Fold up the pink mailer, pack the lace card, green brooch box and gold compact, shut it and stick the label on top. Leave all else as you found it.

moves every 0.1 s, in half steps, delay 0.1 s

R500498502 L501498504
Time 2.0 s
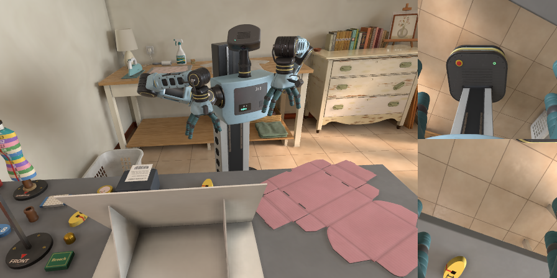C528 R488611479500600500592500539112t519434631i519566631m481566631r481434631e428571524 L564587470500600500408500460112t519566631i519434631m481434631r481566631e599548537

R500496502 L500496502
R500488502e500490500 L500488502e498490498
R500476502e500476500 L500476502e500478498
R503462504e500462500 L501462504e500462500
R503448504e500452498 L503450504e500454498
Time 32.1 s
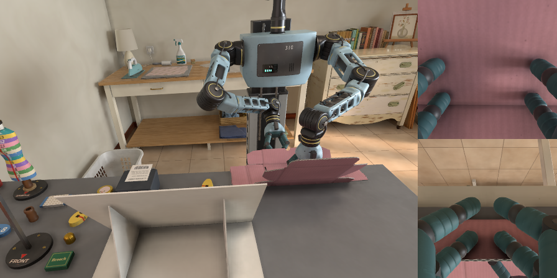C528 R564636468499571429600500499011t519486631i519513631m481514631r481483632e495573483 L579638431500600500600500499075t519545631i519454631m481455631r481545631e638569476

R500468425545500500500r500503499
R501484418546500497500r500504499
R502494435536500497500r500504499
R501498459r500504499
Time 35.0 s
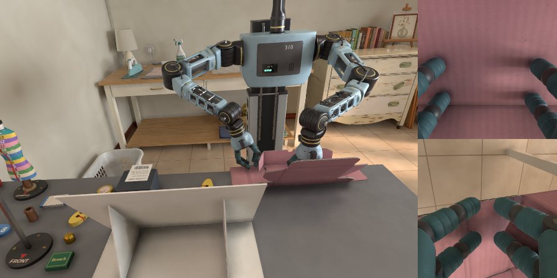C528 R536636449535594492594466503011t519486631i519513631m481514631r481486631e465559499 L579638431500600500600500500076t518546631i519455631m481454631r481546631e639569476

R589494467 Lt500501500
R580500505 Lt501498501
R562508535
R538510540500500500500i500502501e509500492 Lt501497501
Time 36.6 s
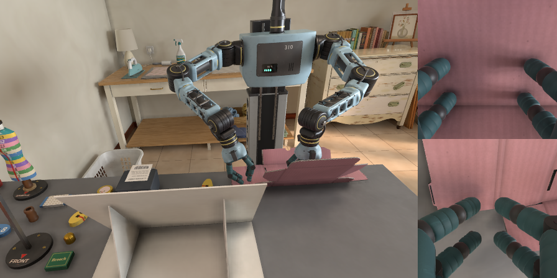C528 R522633423533593484594467505011t519486631i519514631m481514631r481486631e468559495 L578638431500600499600500499065t519540631i519459631m481461631r481538631e638569476

R528506420498496478500 Lt500503500i500500501m500498500r500503500
R540508466497496474500 Li500499501m500497501r500504501
R546508508497496474500 Lt500504501i500498501m500496501r500505501
R541506545499498482500
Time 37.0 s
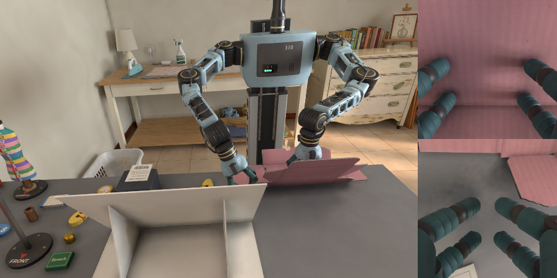C528 R524634409542589485591458508012t519486631i519514631m481514631r481486631e479563487 L578638431500600500600500499065t519540631i519459631m481461631r481538631e639569476

R534506573 Lt500504500i500498500m500496500r500506500
R539506588i500501501e449492540 Li500497500m500495500
R553512596504498499500i500504503e456490537
R564502590505500505500 Lr500505500
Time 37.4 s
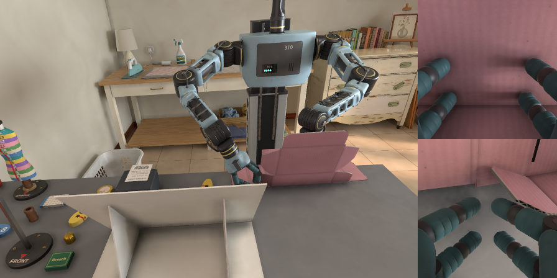C528 R530634418549586485587451508009t519486631i519512630m481514631r481486631e473564493 L578638431500600500600500499066t519541631i519459631m481461631r481539631e639569476

R572500582506502511500i500502502
R584498559507502513500
R591500530505502515500i500502501
R584506494508502519500i500501500
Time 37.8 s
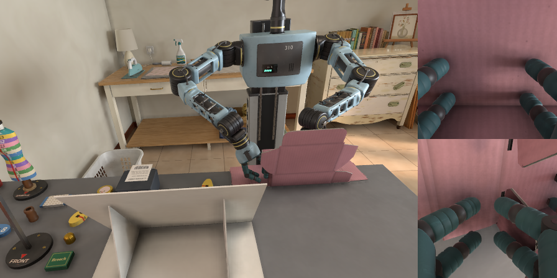C528 R540635431545588486589455507011t519486631i519514632m481514631r481486631e470562495 L579638431500600500600500499067t519541631i519458631m481460631r481541631e639569476

R567510467508502523500i500499499m500501501
R544508465
R521504480m500502501
R496494509498500500500m500503501
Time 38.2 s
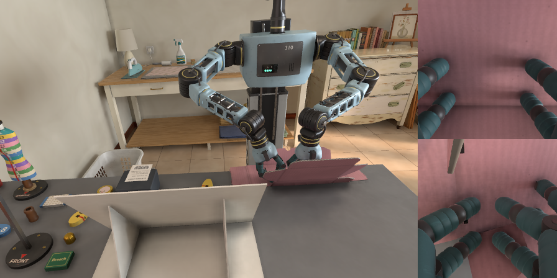C528 R552636429535593490594465504011t519486631i519514631m481513631r481486631e481562486 L579638431500600500600500499067t519541631i519458631m481460631r481541631e638569476

R473486531497500494500m500501501e458486526
R452478535497500496500
R436474530500500500500
R425474522499500506500
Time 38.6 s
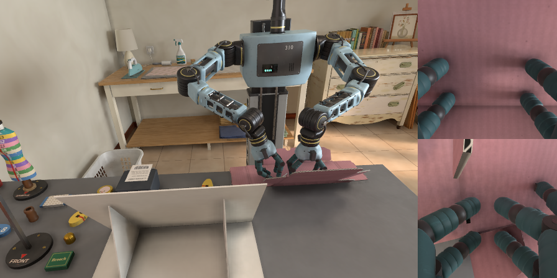C528 R547633432536592488593464504011t519486631i519514631m481514632r481486631e474560490 L579638431500600500600500500067t519541631i519458631m481460631r481541631e639569476

R419476521494500509500m500500499
R410480529484502513500
R412488539478502514500
R435494533480502512500
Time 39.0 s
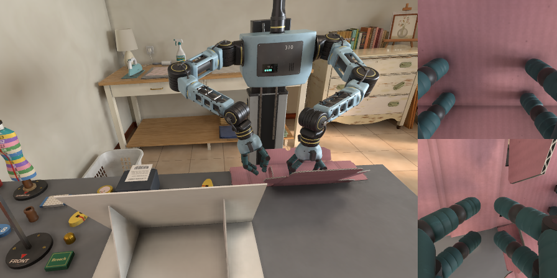C528 R535630435533593485595468505011t519486631i519514631m481514631r481486631e467557496 L579638431500600500600500499067t519541631i519458631m481460631r481541631e638569476

R465496521
hold
hold
hold
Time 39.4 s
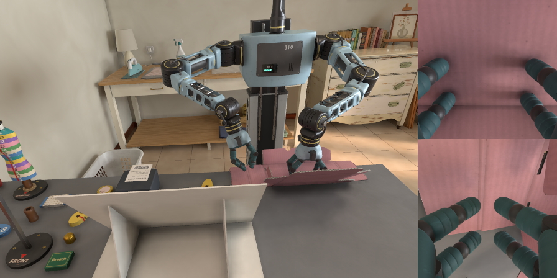C528 R527629439528593476596473507011t519486631i519514631m481514631r481486631e460555504 L579638431500600500600500500067t519541631i519458631m481460631r481541631e639569476

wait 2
Re501526506
Re501552516
Re502566522
Re506572523
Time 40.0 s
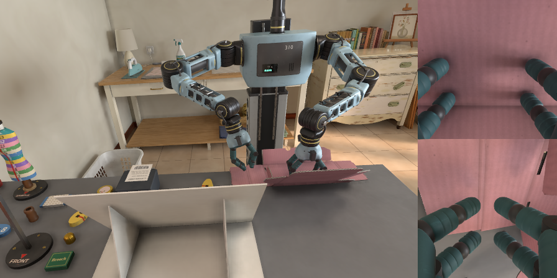C528 R527629439528593476596473507011t519486631i519514631m481514631r481486631e460558505 L579638431500600500600500500067t519541631i519458631m481460631r481541631e639569476

Re511572524
Re517576523
Re523578524
Re529584527
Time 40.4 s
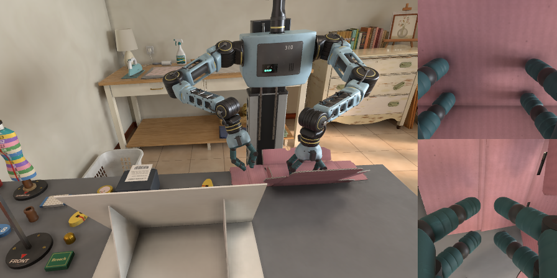C528 R527629439528593477596473507011t519486631i519514631m481514631r481486631e461570509 L579638431500600500600500500067t519541631i519458631m481460631r481541631e639569476

Re538588528
Re548592528
R502500498e560594527
Rt500498500i500502500m500501500r500499500e572594527
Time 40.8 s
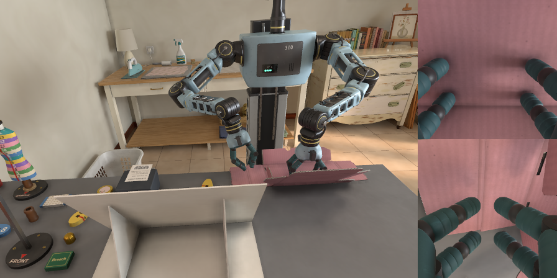C528 R527629439528593477596473508011t519486631i519514631m481514631r481486631e467583513 L579638431500600500600500500067t519541631i519458631m481460631r481541631e639569476

R486508523491502504500t500492500i500508500m500507500r500493500e544574561
R461516562475504507500e489536614
R442526594459506512500r500494500e443494665
R436532614450506513500e426454693
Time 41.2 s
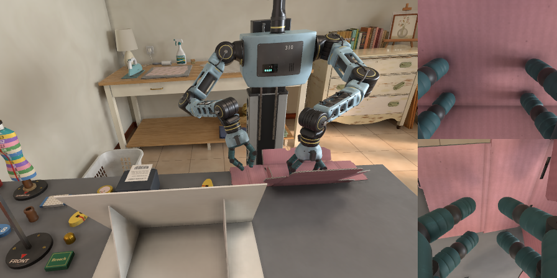C528 R525630442527592472596474508022t519481631i519519631m481518631r481482631e473595522 L579638431500600500600500499067t519541631i519458631m481460631r481541631e638569476

R448548614443506513500i500501500e446440699
R465568606441504511500e488450698
R480588579443502509500
R490604545446502506500
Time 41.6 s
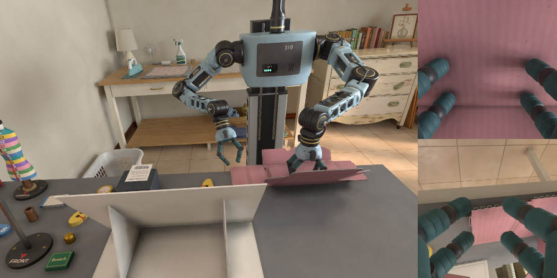C528 R515637458520581445598483510027t519479631i519521631m481521631r481479631e464589553 L579638431500600500600500500067t519541631i519458631m481460631r481541631e638569476

R496596503458500506500
R502574467472500503500
R503524451487496498500
R502470457498490490500
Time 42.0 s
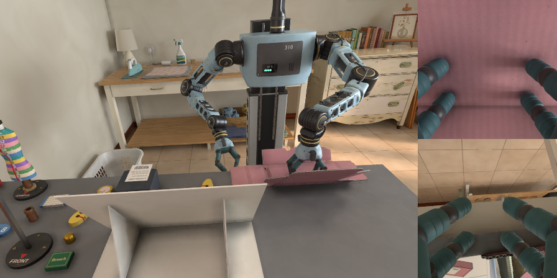C528 R513650461517565426598489513027t519479631i519521631m481521631r481479631e473593568 L579638431500600500600500500067t519541631i519458631m481460631r481541631e638569476

R503432473507480482500
R512414486513470473500
R526414487520464466500
R536420487528462462500r500496501
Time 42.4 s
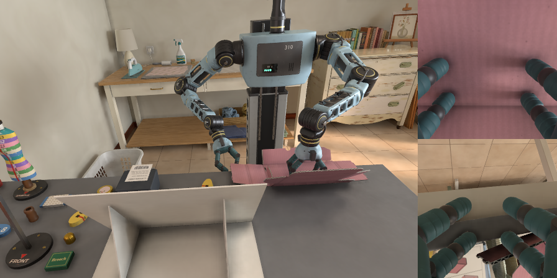C528 R513644457529564429596481521027t519478631i519521631m481521631r481482630e463585559 L579638431500600499600500500067t519541631i519458630m481460631r481542631e638569476

R535434491534466463500m500501501r500498501
R529444493538474464500r500499500
R533448492543480468500m500502501
R550452495547482469500
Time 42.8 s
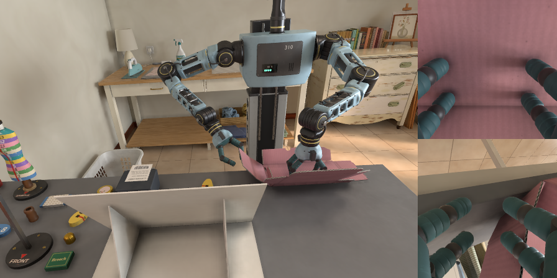C528 R520632455556566450583455533027t519478631i519521631m481521631r481478631e450562538 L579638431500600500600500500067t519541631i519458631m481460631r481542631e639569476

R567454498552484472500
R575458498555488480500
R579462497555494492500
R581466497554498508500m500502500
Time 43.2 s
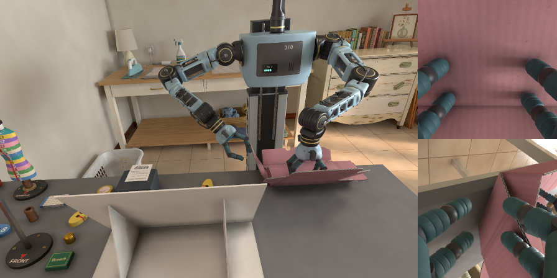C528 R528626455567568470574438526027t519478631i519521631m481521631r481478631e453570535 L579638431500600500600500500067t519541631i519458631m481460631r481542631e639569476

R566474496541502515500
R542484496525502514500
hold
Rm500503501
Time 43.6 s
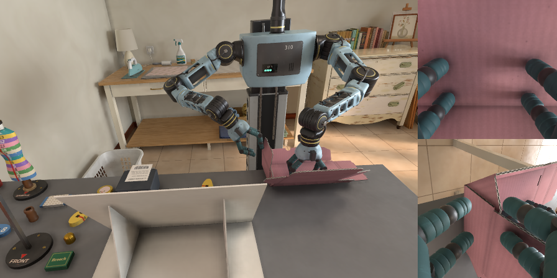C528 R539621455564576488577437510027t519478631i519521631m481520631r481478631e459579524 L579638431500600500600500500067t519541631i519458631m481460631r481542631e639569476

hold
hold
Rm500504501
R494504499496500499500
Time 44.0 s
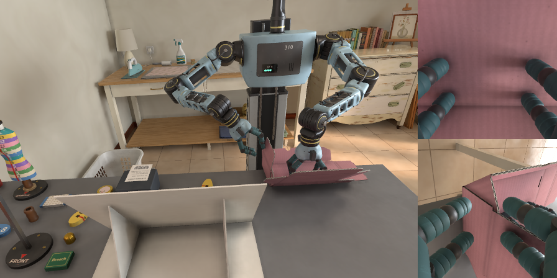C528 R539621455563577489578438509027t519478631i519521631m481521631r481478631e460579523 L579638431500600500600500500067t519541631i519458631m481460631r481542631e639569476

R462514501473496489500
R425530504448496485500
R399546505430500497500
R393554506426510516500
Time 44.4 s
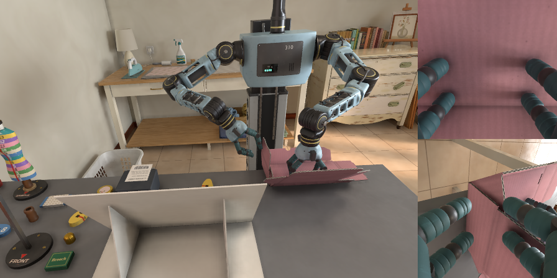C528 R535623455567572482574435517027t519478631i519521631m481523631r481478631e456576529 L579638431500600500600500500067t519541631i519458631m481460631r481542631e638569476

R412552508439516532500m500501500
R438544516454520537500m500498500
R461534520467520533500
R481520516479514520500
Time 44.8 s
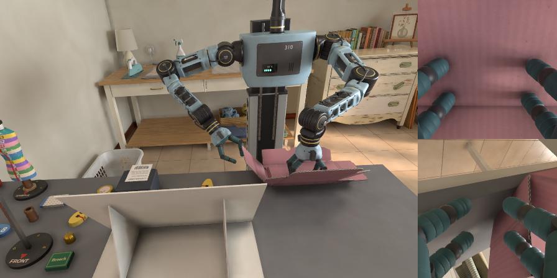C528 R518632456554568450584457532027t519478631i519521631m481523632r481478631e449559539 L579638431500600500600500500067t519541631i519458631m481460631r481542631e639569476

hold
hold
hold
hold
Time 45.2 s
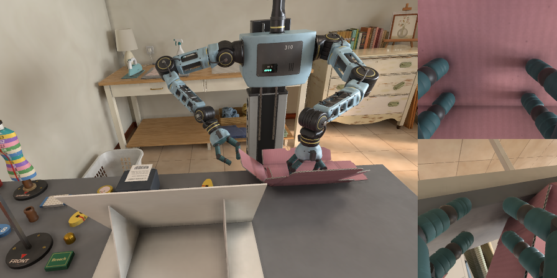C528 R516634458547567443588464530027t519478631i519521631m481522632r481478631e449558540 L579638431500600500600500500067t519541631i519458631m481460631r481542631e639569476

hold
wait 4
R504500497
hold
hold
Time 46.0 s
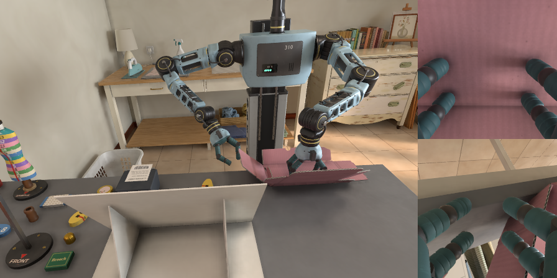C528 R516634457547567443588464530027t519478631i519521631m481522632r481478631e449558540 L579638431500600500600500500067t519541631i519458631m481460631r481542631e639569476

R502500500
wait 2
R516482519518500501500t500488500i500512500m500512499r500488500 Lt500491500i500514500m500511500r500485499
R532466539539500501500t500479500i500521500m500521499r500479500 L505514503t500482498i500528496m500526496r500470495
R552452547554502506500i500520500e500504490 L508484509t500472495i500543489m500540490r500457488
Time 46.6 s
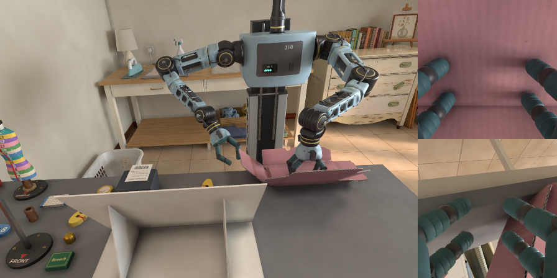C528 R517634458547568444588463530030t519477631i519523631m481523632r481477631e449558540 L579638431500600500600500500067t519541631i519458631m481460631r481542631e639569476

R567448544559504511500m500513500e515576493 L515448514500498500500t500470492i500545484m500542485r500459484
R585444529557506520500 L526412520500498500500t500475492i500536484m500533485r500469485
R598442512552508527500 L538396531t500481494i500521490m500521490r500480491
R606444488545508532500 L551404543503500504500t500507506i500486511m500491507r500511509
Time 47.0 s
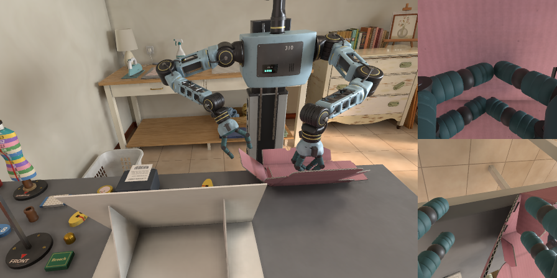C528 R525627464542584466591461515067t519458631i519542631m481542631r481458631e451565538 L580633432500600500600500500000t519511624i519500620m481494623r481504622e643567476

R609450463539506535500 L559424554505500505500t500506506m500492507r500510508
R598462449531504533500 L559450556506500509500t500504505
R568474461 L543472543t500499501i500499502m500501501r500499501
R535486481508500513500 L523488526505500503500t500487495i500517492m500518492r500482492
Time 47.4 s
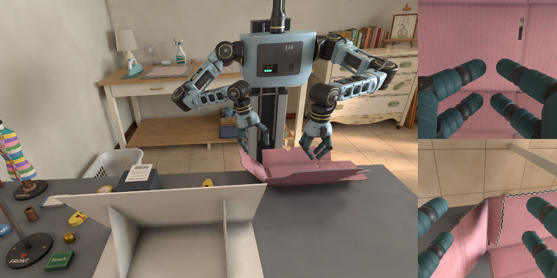C528 R542619460523596487597477503069t519458631i519543631m481543631r481458631e474590510 L589619440497600501600503500011t519515631i519488630m481487630r481513630e658563479

Lt500495498i500506498m500507498r500494498
Lt500502501i500494502m500495502r500506502
hold
hold
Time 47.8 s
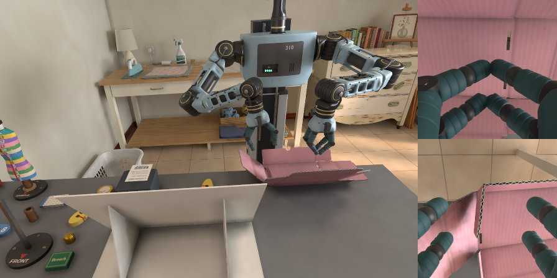C528 R545618458520597489598481502069t519458631i519543631m481543631r481458631e477590508 L591618442496600502600504500000t519510629i519494628m481492629r481507628e660563479

R549494448509502515500e568486420 L544498551506500509500
R593492401518502529500e626448356 L581496597510500519500i500498501
R612498381519502535500e654432345 L602500619511498524500
R602514393514500532500e643434384 L597510614509500525500
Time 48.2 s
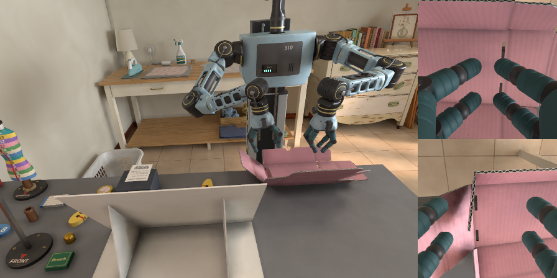C528 R550618452515599493599485501069t519458631i519543631m481543631r481458631e484588499 L595618448493600504600507501011t519514631i519487631m481486631r481514631e667563483

R572546426508502521500 L580528601502500522500
R546576451 L566546589494500521500
R525588471 L554562573486500521500
R514590485 L545572557479500520500
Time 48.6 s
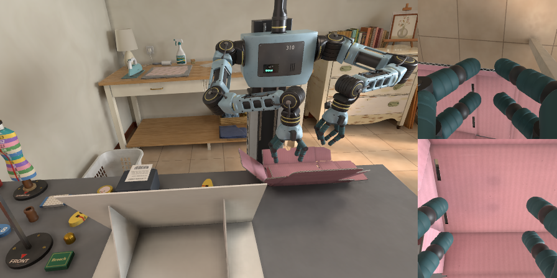C528 R564624438500600501600500500069t519458631i519543631m481543631r481458631e504581484 L609622465480598505598520501012t519514631i519486631m481486631r481514631e686564499

R507582495 L533574533473500519500
R502572498 L521570512471500518500
R500550500 L511550502476502515500
R498528500
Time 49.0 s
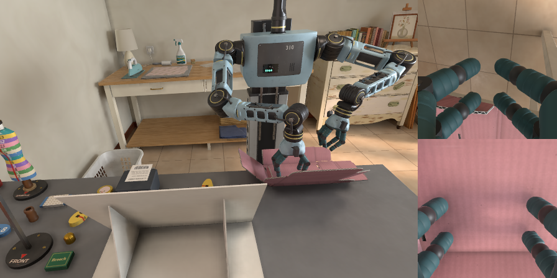C528 R566638436500600501600500500069t519458631i519543631m481542631r481458631e508584486 L615635471468594491595532497012t519514631i519486631m481486631r481514631e696564515

hold
Rm500501500 L500504498498500500500
Rt500499501
Ri500501500
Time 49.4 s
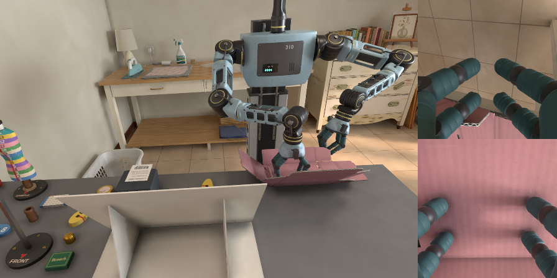C528 R566638436500600500600500500068t519457631i519542631m481542631r481457631e508584486 L616637471465593487594534495012t519514631i519486631m481486631r481514631e696564516

Rm500502500r500500501
hold
Rt499500501r500500501
Ri500502501 L498498498
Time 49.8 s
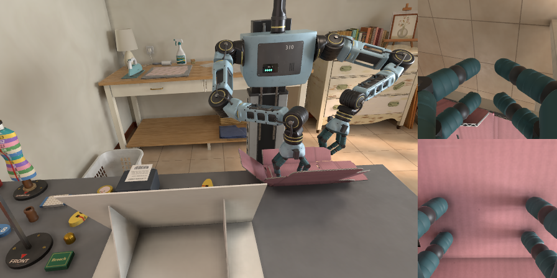C528 R566638436500600500600500500068t519457631i519542631m481542631r481457631e509584486 L616637471466593487594534495012t519514631i519486631m481486631r481514631e696564516

Rm500503500 L499498496
hold
Ri500503500
Rm500502501
Rt499499500m500499500
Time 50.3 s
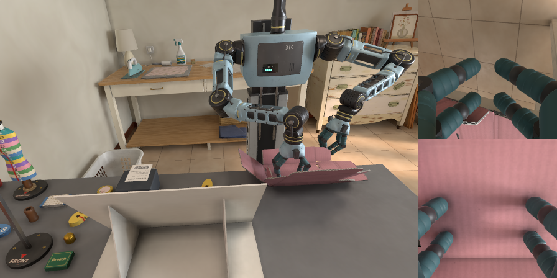C528 R566638436499600500600501500068t519457631i519542631m481544631r481457631e509584486 L616637470466593487594534495012t519514631i519486631m481486631r481514631e696564516

Ri500503501 L498500500
Rm500499500 L497500484
Ri500504501 L494502458
L491500432
L487500419502500500500
L478496413506500499500
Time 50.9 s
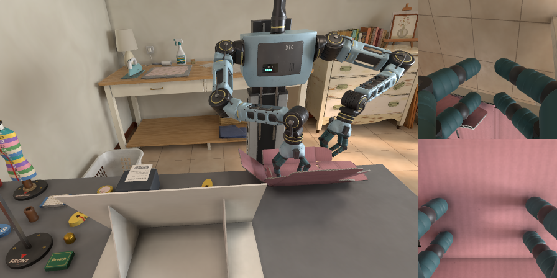C528 R566638436500600500600500500068t518457631i519542631m481543631r481457631e509584486 L615637466465593487594534495012t519514631i519486631m481486631r481514631e695565514

Rr500500499 L461492410510500498500
Rt500500499i500505500 L445490411512500498500
L431488413510498498500e425516416
L420488430
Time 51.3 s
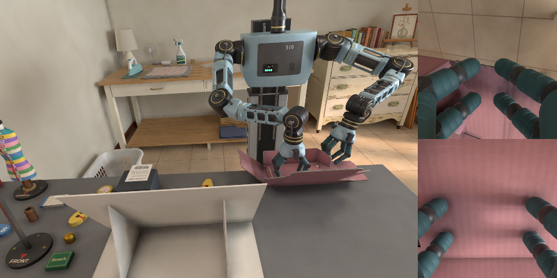C528 R566638436500600500600500500069t518457631i519542631m481543631r481457631e509584486 L611636452466594491594534496012t519514631i519486631m481486631r481514631e687569503

Rr500500501 L412492455
Ri500505501 L415498491500500500500
Rt500499501r500499501 L430506527
Rm500499501r500499501 L453510541
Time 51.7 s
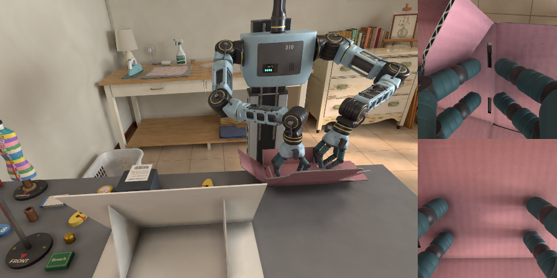C528 R566639436500600500600500500069t518457630i519542631m481544631r481457630e508584486 L598635443466594494594534498011t519514631i519487631m481486631r481514631e676571492

L474508533
R496518503t501499501m500499500r500499501 L502500500498500500500
L533490461496500501500i500498500
Rr500499501 L567484437494500499500
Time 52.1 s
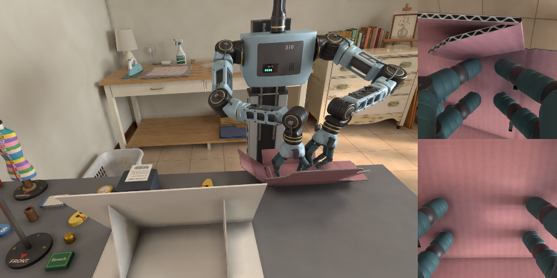C528 R566638436500600500600500500069t518457631i519542631m481543631r481458631e509584486 L593636447466594493594534497011t519514631i519487631m481486631r481514631e675572492

Ri500505500 L596484435491500498500
L613486440489500498500
Ri500506500 L616490438489498496500i500501500
Rm500501500 L606494427489498496500i500501500
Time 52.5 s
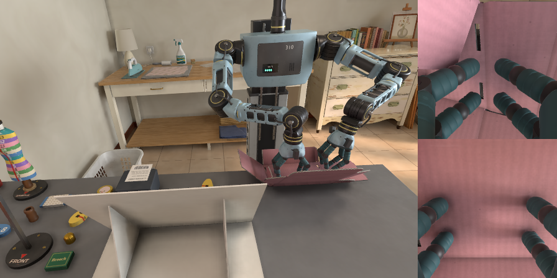C528 R566638436500600500600500500069t519458631i519543631m481542631r481458631e509584486 L605634438467594490594533496012t519514631i519485631m481486631r481514631e679570494

R496518503500500500500 L589498410491498498500e501486494
Rr500498500 L566502394492500500500
L536502379494500503500
L507504385498502509500
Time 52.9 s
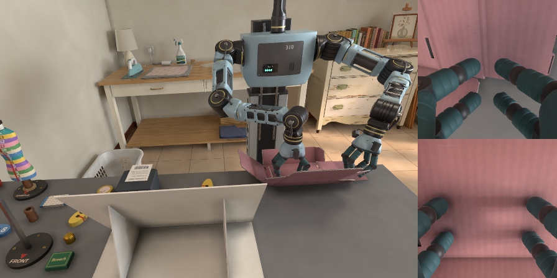C528 R566638436500600500600500500069t519458631i519543631m481542631r481458631e509584486 L622633422467593485595532495011t519514631i519486631m481486631r481514631e679568493

Rt500498500 L482506406499504518500
L465508443499504525500
L455508488499504527500
L457508530498502523500
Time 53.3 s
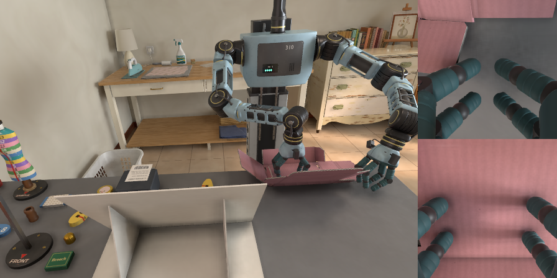C528 R566638436500600500600500500069t519457631i519543631m481542631r481457631e509584486 L621634409460590485592540493011t519514631i519486631m481486631r481514631e670570487

L463508564499502514500
L461510587501502508500i500492503
Ri500507500m500502500 L451510597i500486506e548504540
L435514598506500497500i500481509e534500528
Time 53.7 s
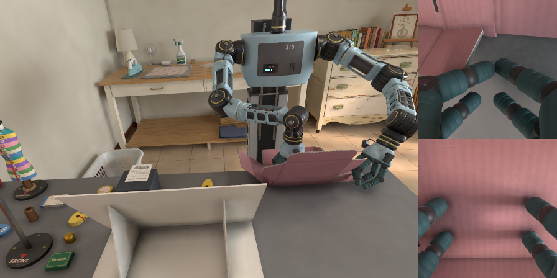C528 R566638436500600500600500500069t519456631i519541631m481542631r481456631e508584486 L617633415451586485587549492000t519514631i519500624m481486631r481514631e675572492

Ri500508500 L425508587504498491500i500482507e519494513
Ri500508500 L422500574506498487500i500488504
Rt500499500r500499500 L412498551505498485500i500493502
Rm500501501 L414502516505498483500
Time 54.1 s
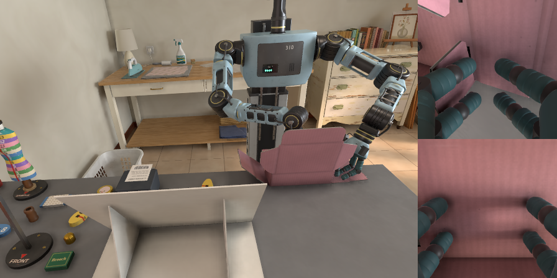C528 R566638436500600500600500500069t519457631i519542631m481543631r481457631e508584486 L605635429453587487588546493017t519514631i519481633m481486631r481514631e678572495

Ri500508500 L423508480508498478500i500505498
L444510464506498479500i500508497
L466506470
Ri500499500 L495498497501500494500m500497501
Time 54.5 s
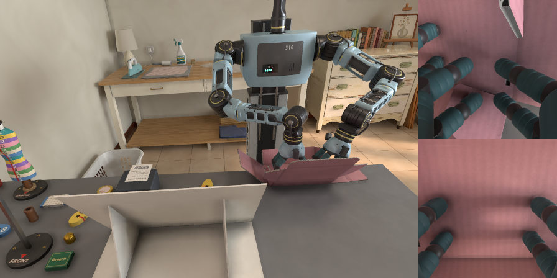C528 R566638436500600500600500500075t519457631i519549631m481543631r481457631e508585486 L593636428464593490593536496015t519514631i519483632m481488631r481514631e666572486

Ri500495500 L523488526497500505500m500499500
Ri500494500m500501500 L552478537
Ri500495500 L573468531500498502500i500501500
Ri500496500 L582464513509488504500
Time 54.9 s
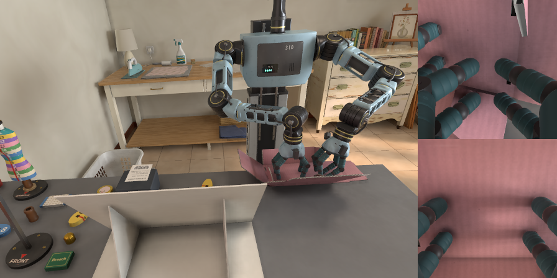C528 R566638436500600500600500500073t519457631i519546631m481543631r481457631e508585486 L597634432464593489593536496012t519514631i519485631m481486631r481514631e673571490

Rm500501501r500500501 L582466501521472514500
Rt499500501i500495501r500501501 L574474492533456522500
L566482492540446529500
Rt499501501 L555492490548440526500
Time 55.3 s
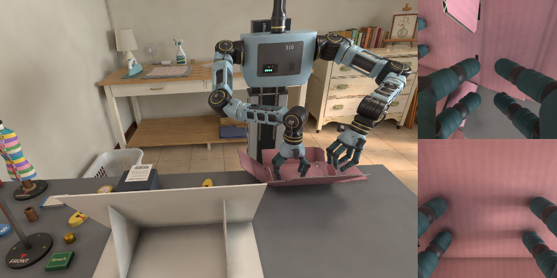C528 R566638436500600500600500500072t519456631i519545631m481543631r481456631e508585486 L609629432458591493589542515012t519514631i519486631m481486631r481514631e681569495

R494518501i500495500 L544502488555438520500e502500502
Rt500503500m500496500r500504500 L534512487559440513500e488500488
Rt500507500i500489500m500490500r500510500 L530518486563440509500
Rt500511499i500484499m500483499r500516499 L526520487565442508500
